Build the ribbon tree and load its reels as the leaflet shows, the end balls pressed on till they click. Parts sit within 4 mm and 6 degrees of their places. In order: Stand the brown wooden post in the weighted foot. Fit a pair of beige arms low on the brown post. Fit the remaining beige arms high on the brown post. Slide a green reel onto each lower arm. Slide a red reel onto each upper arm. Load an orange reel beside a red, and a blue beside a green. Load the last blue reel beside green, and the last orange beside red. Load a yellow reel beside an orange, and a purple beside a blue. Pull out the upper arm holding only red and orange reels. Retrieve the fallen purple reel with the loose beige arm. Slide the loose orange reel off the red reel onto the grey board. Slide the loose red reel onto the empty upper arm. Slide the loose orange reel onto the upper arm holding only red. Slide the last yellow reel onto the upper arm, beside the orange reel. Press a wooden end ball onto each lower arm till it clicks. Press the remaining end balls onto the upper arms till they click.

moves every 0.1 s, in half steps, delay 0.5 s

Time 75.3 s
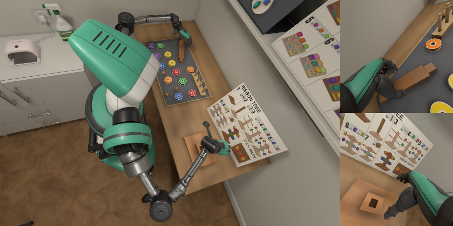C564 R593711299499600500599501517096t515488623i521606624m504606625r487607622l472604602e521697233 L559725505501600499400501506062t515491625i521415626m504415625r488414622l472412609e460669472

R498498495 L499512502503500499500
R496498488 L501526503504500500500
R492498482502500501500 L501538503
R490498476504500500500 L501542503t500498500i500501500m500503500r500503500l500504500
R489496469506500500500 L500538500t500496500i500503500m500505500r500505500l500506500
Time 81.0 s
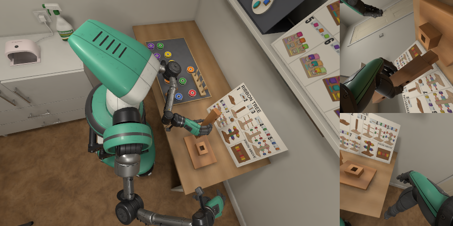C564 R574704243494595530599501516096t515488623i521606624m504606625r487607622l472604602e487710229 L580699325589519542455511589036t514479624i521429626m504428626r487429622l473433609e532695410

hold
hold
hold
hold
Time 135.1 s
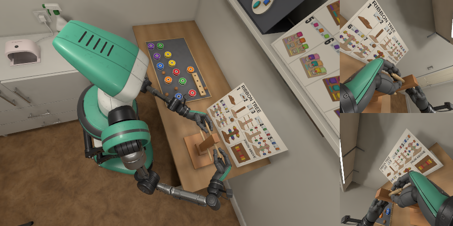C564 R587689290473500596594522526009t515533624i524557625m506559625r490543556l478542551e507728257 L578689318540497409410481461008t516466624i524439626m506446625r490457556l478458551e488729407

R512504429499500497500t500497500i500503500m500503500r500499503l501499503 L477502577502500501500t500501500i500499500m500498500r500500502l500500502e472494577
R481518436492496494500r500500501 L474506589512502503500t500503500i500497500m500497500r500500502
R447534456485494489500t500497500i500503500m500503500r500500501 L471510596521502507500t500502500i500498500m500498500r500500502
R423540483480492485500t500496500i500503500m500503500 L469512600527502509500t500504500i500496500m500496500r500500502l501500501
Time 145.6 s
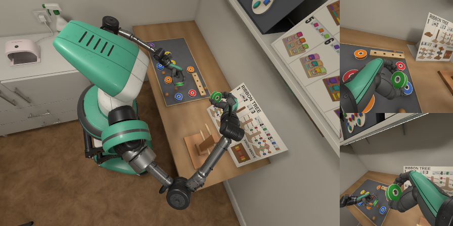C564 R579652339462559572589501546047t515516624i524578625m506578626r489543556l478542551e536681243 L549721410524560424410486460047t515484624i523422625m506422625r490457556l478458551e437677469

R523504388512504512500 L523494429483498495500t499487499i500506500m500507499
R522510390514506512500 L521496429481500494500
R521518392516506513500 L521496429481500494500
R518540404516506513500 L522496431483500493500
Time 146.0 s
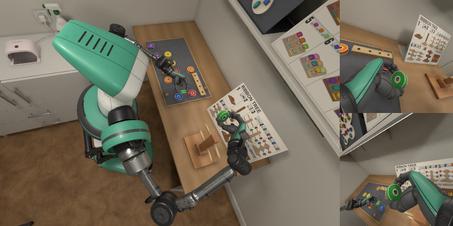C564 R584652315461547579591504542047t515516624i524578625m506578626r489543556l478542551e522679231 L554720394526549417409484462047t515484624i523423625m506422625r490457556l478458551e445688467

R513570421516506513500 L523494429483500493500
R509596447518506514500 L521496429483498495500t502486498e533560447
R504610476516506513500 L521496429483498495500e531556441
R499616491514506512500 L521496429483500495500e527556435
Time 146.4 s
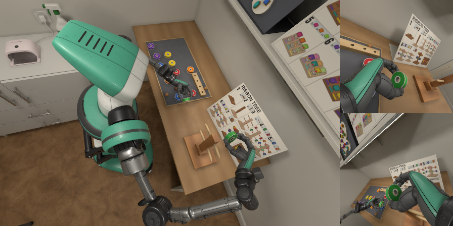C564 R589653292461536585592508539047t515516624i524578625m506578626r489543556l478542551e516682228 L559718379528536411408483464047t513485624i524423626m507422625r490457556l478458551e454702462

R497614497513506510500 L521494429483500495500e523552429
R498614499513506510500 L520494430483500495500e522548427
R497612501512506512500 L520494430483500495500e518542425
R497612501512504512500 L520496437484498496500e516536431
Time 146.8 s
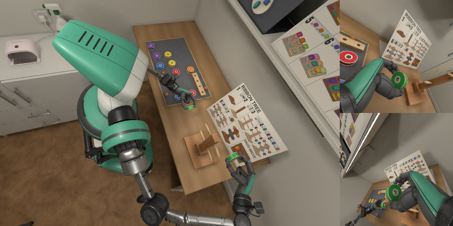C564 R592665275463521591593512535047t515516624i524578625m506578626r489543556l478542551e514695231 L564717363529523407407482467047t513484625i524423626m507422626r490457556l478458551e461716451

R498604499511504509500 L516496446486498496500
R497586501510504508500 L512498460488500497500
R497560501507504505500 L507496473493500497500
R499534502503502503500 L502498484
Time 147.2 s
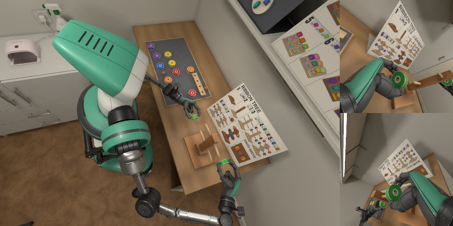C564 R592690274467508594594516532047t515516624i524578625m506578626r489543556l478542551e507710236 L569716347529509405407482469047t514484625i524423626m507422626r490457556l478458551e467727436

R499514502
R500502500500500500500
R500498500
hold
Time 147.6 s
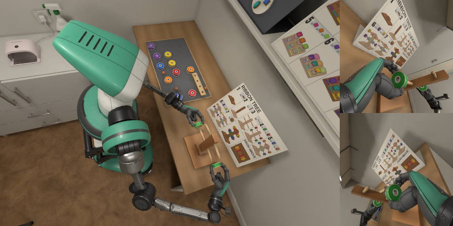C564 R592711274470497595593520530047t515516624i524578625m506578626r489543556l478542551e502718242 L573715335530498405406481471047t514484625i524423626m507422626r490457556l478458551e470733424

Lt503487498i499506499
hold
hold
hold
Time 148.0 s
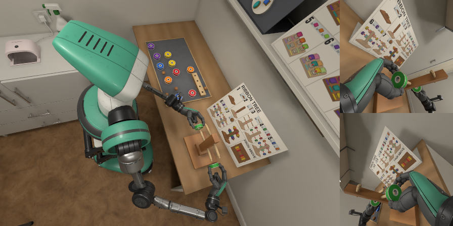C564 R592716274471495596593521529047t515516624i524578625m506578626r489543556l478542551e502720243 L574715333530497405406482471047t514484625i524423626m507422626r490457556l478458551e471734421

hold
R499498502 Lt500486498
Re496496494
hold
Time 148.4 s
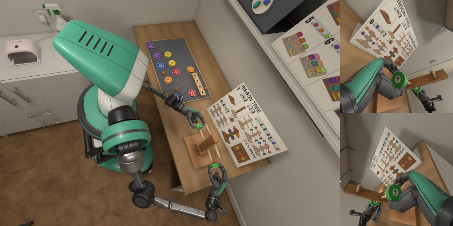C564 R592716274471495596593521529047t515516624i524578625m506578626r489543556l478542551e502720243 L574715333530497405406482471047t516484624i524422626m507422626r490457556l478458551e471734421

hold
hold
R497498501500502500500 L501498498
R492498503500504500500 L502498494500498500500
R491498507500504500500 L503498493502496501500
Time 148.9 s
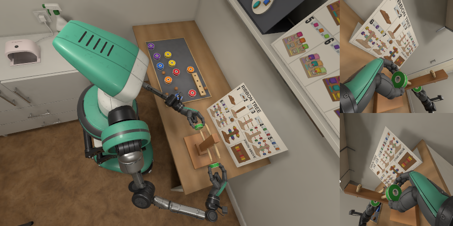C564 R592716275471495596593521529047t515516624i524578625m506578626r489543556l478542551e501719242 L574715333530497405406482471047t516484624i524422626m507422626r490457556l478458551e471734421

R491496507500504500500 L501498492
R492496508 L502498490
R494498508500502500500 L504500491
R495498511 L502498490t499487498
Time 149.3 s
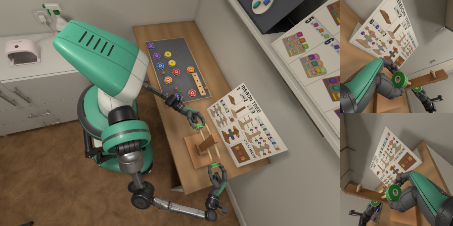C564 R591716275472495596593521528047t515516624i524578625m506578626r489543556l478542551e501719242 L574714333530497405406482471047t515484624i524422626m507422626r490457556l478458551e471734421

R497498512 L502498490
R498498510 L501500492
R498498510 L503500493
R497498512 L504498491
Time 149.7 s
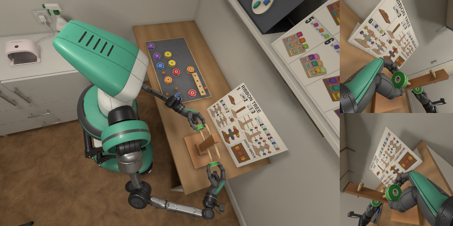C564 R590715277474495597594521526047t515516624i524578625m506578626r489543556l478542551e497721242 L575714331532498405407482469047t515484624i524422626m507422626r490457556l478458551e471735418

R497500512 L502498490
R495500511 L502498490
R496498509 L501500492
R497498507 L500498494
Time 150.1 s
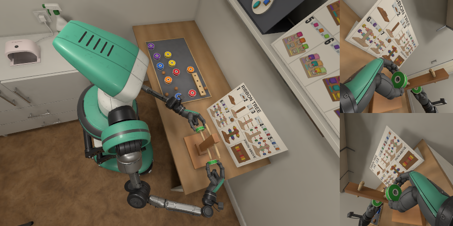C564 R589715279475495597594521526047t515516624i524578625m506578626r489543556l478542551e496721243 L575714329532498405407482469047t514484624i524423625m507422626r490457556l478458551e472735416

hold
Lt502486498
L500500500
hold
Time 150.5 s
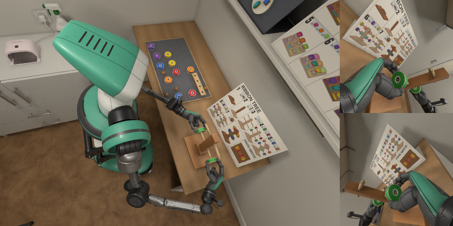C564 R588715281475495597594521526047t515516624i524578625m506578626r489543556l478542551e495722243 L576714327532498405407482469047t514484624i524423625m507422626r490457556l478458551e472736413

hold
R498498514500498500500 L504498486
R494498530500496500500 L510498472
R492498540500494500500 L512500462
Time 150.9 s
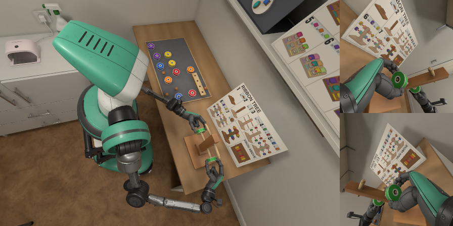C564 R588715282475495597594521526047t515516624i524578625m506578626r489543556l478542551e495722244 L576714327532498405407482469047t514484624i524423625m507422626r490457556l478458551e473736413

R491498542500494500500 L511498459
R493498538500496500500 L512498462
R493498532500496500500t501510499i499495500m500495499 L510498470t500490499i499504500m500505499
R497498518t500503500i500498500m500498500 L505498483t500497500i500501500m500502500
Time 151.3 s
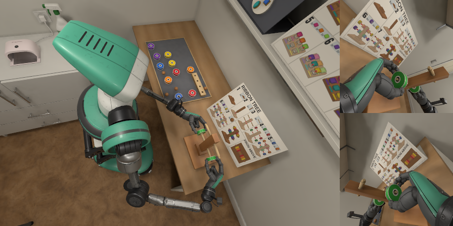C564 R588714284474495596594521527047t515516624i524578625m506578626r489543556l478542551e495723244 L577714325532497405407481469047t515484624i524423625m507422626r490457556l478458551e473736411

R500500506499500502500t500499500i500501500m500501500 L500500496501500498500t500501500i500499500m500499500
Rt500499500m500501500 Lt500501500i500499500m500499500e502498505
Rt500499500i500502500m500502500 L499500502t500502500i500498500m500498500
Rt500498500i500503500m500502500 Lt500502500i500498500m500498500
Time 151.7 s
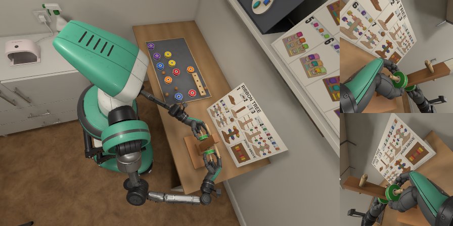C564 R586714292470495595593521530047t515516624i524578625m506578626r489543556l478542551e494724245 L580714316531497405407481470047t515484624i524423626m507422626r490457556l478458551e476736403

Rt500494500i500505500m500505500r500499501l500499501 Lt500505500i500495500m500495500r500501501l500501501
Rt500495500r500498504l500500503 Li500495500m500495500r500501502l500500503
Rl500499504 Lr500502506l500501503
R499498497r500499507l501498506 L499498502r500501504l501502506
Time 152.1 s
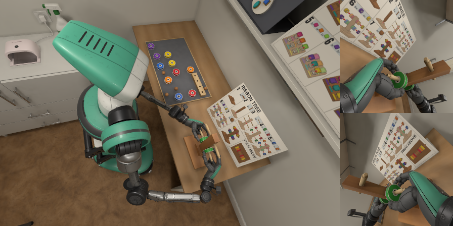C564 R586714294469495595593522531051t515514625i524579626m506580626r489543556l478542551e494724246 L580714315531498405406482469051t515486625i524421626m507421626r490457556l478458551e477736401

R502500484 L495500511r500501507
R508502464i499500500r500500504l501500502 L492500525r500501505l500500503
R515502443r500500502l501500501 L488502540r500501503l500500502
R519498428 L484502554r500500501
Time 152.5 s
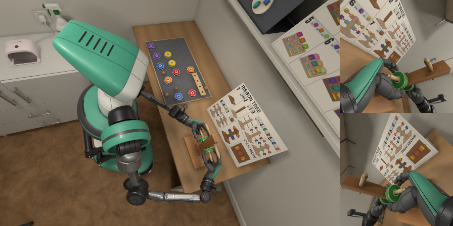C564 R586714294470495595593522531060t515509625i524584626m506585626r490541559l478542553e494724246 L580714315531498405406482469060t515491625i524416626m507416626r490458558l478459553e477736402

R518478432 L481500561502500501500
R506458444496498498500l500499501 L479496565504500500500e483488571
R468458458493498495500 L479486567511502500500
R428470470492496492500l500500501e444494479 L480472568516504502500
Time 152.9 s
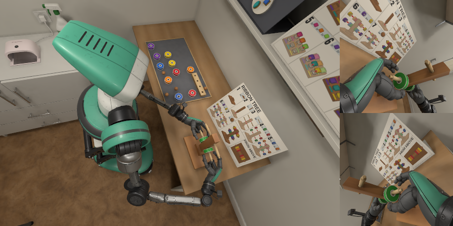C564 R587715289470495595593522531061t515509625i524584626m506585626r490540565l478540558e495724245 L579714319532498405406482469062t515492625i524415626m507415626r490460565l478460558e476736404

R404490480490494492500 L483464567523506503500
R400504491489494491500 L486462566527506503500
R408510523487492490500 L488470566529506503500
R420508556484490487500 L487482568529506503500
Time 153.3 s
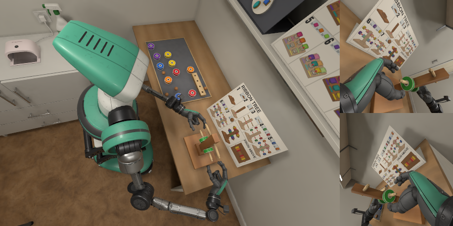C564 R589709275469497595593522531061t515509625i523584626m506585626r490540566l479539559e500719241 L575714332532500405407483468062t515492625i524415626m507415626r490460566l478461559e472735416

R440502581483490484500 L486492570528506505500
R456496596483490484500 L486498570528506505500e488432566
R464496602482492486500 L486504570529506503500e481434561
R468496604482492486500 L485510572529506503500e474440552
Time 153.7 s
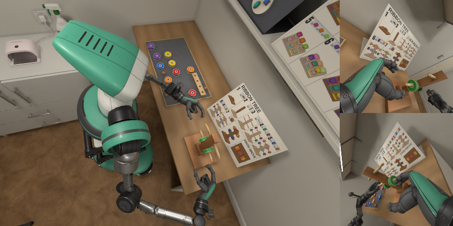C564 R569708271466507594593519532061t515509625i523584626m506585626r490540566l478539560e485719239 L571707347529518406406486469062t515492625i524415626m507415626r490460566l478461559e473726435

R470496604482492486500 L483514571528506505500e471446544
R471496605483492484500 L485514572527506503500e469448537
R480498606481492483500 L485516572527506503500
R490502606479490483500 L485514572529506503500
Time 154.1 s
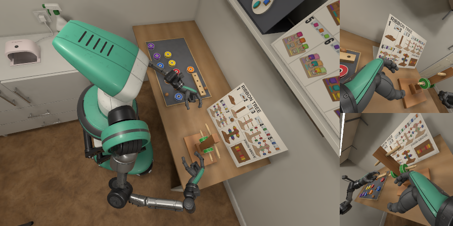C564 R557709289462523589592512536061t515509625i523584626m506585626r490540566l478539560e474722243 L567706362524538411405489470062t515492625i524415626m507415626r490460566l478461559e472712451

R501506607476490479500 L486514570528504505500
R513510605474490478500 L486516570528504505500
R521512600474490478500 L484516569528506505500
R527514596474490478500 L484514569529506503500
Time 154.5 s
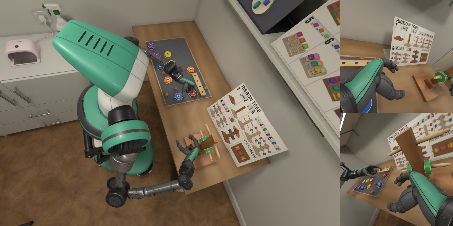C564 R550709312460539583591507541061t515509625i523584626m506585626r490540566l478539560e471723244 L564710378520557420404493472062t515492625i524415626m507415626r490460566l478461559e466700461

R531516591474490478500 L484516569529506503500
R534516590473490476500e616498555 L484516569528506505500
R533516592473490476500 L485516572528504505500
R533516594474490478500 L485516572527504503500
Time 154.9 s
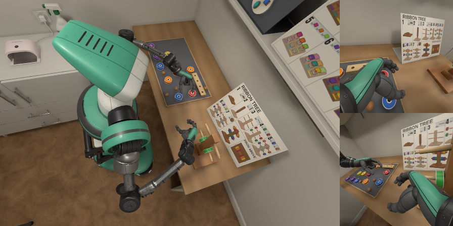C564 R551712334460559570588502548061t515509625i523584626m506585626r490540566l478539560e486719239 L560714394515573433404495474062t515492625i524415626m507415626r490460566l478461559e459691466

R533518594474490478500 L484516569527506503500
R530518595473490476500 L485516567529506503500
R530518595473490476500 L484516569529504503500
R531518593473490476500 L484518569528504505500
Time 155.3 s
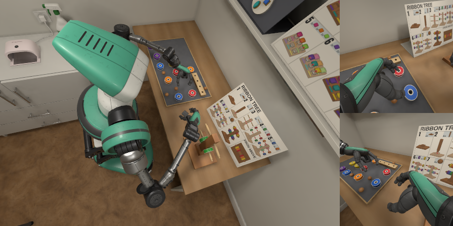C564 R557716353466577553583498556061t515509625i523584626m506585626r490540566l478539560e513715244 L556718410510586450403498477062t515492625i524415626m507415626r490460566l478461559e453685468

R531520593473490476500 L482518568528506505500
R530520595473490476500 L483518567529506503500
R529518592474490478500 L485516561527504503500
R526516582476490479500 L488514554523504503500
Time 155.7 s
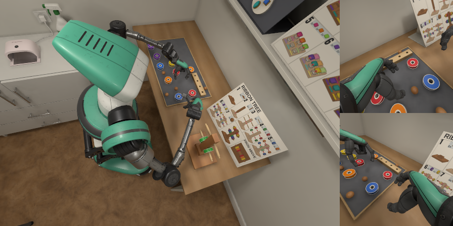C564 R564721373475591534577497564061t515509625i523584626m506585626r490540566l478539560e531717266 L553722426506595469402500480062t515492625i524415626m507415626r490460566l478461559e447681469

R520514562483492484500 L492510540516502502500
R515510543489496489500 L494506526510502502500
R509504521494498493500
L499498502
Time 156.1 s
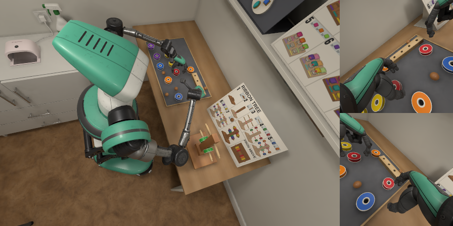C564 R571725392489599513571498570061t515509625i523584626m506585626r490540566l478539560e541712289 L549726441502599490401500484062t515492625i524415626m507415626r490460566l478461559e443678469

hold
hold
hold
R500514500 L502510501501500498500
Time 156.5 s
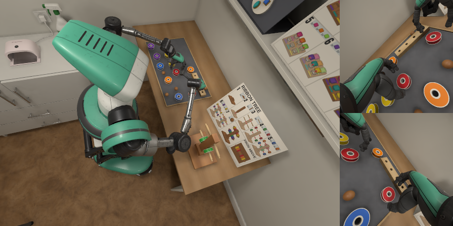C564 R575728404498600501567500574061t515509625i523584626m506585626r490540566l478539560e544706305 L547729450500600500401500486062t515492625i524415626m507415626r490460566l478461559e441676469

R500528500 L504522500
R502540501 L504534500
R502546501t500502500i500498500m500497500 L502538501t500498500i500502500m500503500
R500540500t500505500i500496500m500495500 L502534501t500495500i500504500m500505500
R498528499i500496500m500495500 L500524500i500504500m500506500
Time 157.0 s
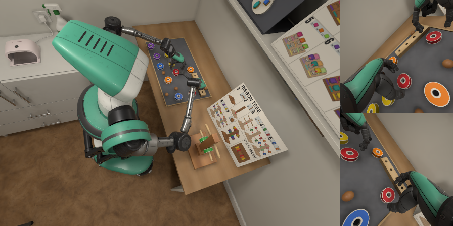C564 R575728404499600501567500574061t515509625i523584626m506585626r490540566l478539560e544706306 L547728450500600500401500486062t515492625i524415626m507415626r490460566l478461559e441676469

R498514499t500504500i500496500m500494500 L498512499t500496500i500505500m500506500
R500504500t500504500i500495500m500494500 Lt500496500i500505500m500506500
Rt500504500i500495500m500494500 L500500500t500496500i500505500m500506500
Rt500499500i500494500m500500499 Lt500501500i500506500m500500499
